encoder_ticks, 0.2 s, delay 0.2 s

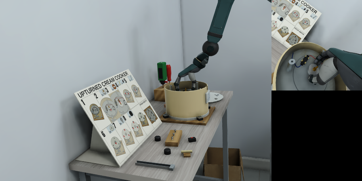R joints 74 38 123 -19 14, 220 -486 124, 15 0 -99, 8 -100 1, 44, tips 16 20 124, 24 77 125, 6 81 125. Torso joints 720. Base. Camera 1490 23 499, -82 -52 -25, -51 86 -10
2893,2476,3448,1831,2204,44,16,20,124,24,77,125,6,81,125,720,0,0,2048

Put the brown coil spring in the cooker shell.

2890,2408,3470,1879,2206,54,15,12,124,24,81,125,6,80,125,720,0,0,2048
